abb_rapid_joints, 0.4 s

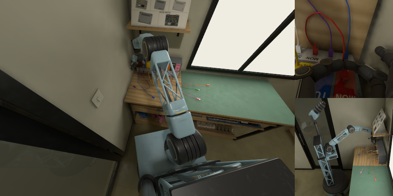R joints -6 58 2 59 -6 58 -65, 957 87 904, 10 -4 -99, 27 96 -2, 0, tips 0 -12 158, 30 80 178, 0 7 161, -30 77 179. Torso joints 485. Base. Camera 11 188 1626, 56 -12 -82, -21 -98 0
MoveAbsJ [-5.5,58.1,2.0,59.3,-5.7,57.6,-64.9], vmax, fine, tool0;
g_MoveTo 0.0;
Set_thumb [0.0,-11.6,158.1];
Set_index [30.3,80.3,178.0];
Set_middle [0.0,6.9,161.2];
Set_ring [-30.3,77.5,178.6];
Set_torso [484.7];
Set_base [0.0,0.0,0.0];

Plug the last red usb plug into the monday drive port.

MoveAbsJ [-1.5,57.6,6.2,59.8,-1.2,54.1,-67.2], vmax, fine, tool0;
Set_thumb [0.0,9.5,141.8];
Set_index [30.3,80.4,177.9];
Set_middle [0.0,-27.4,131.1];
Set_ring [-30.3,84.6,176.3];
Set_base [-0.1,0.0,0.0];
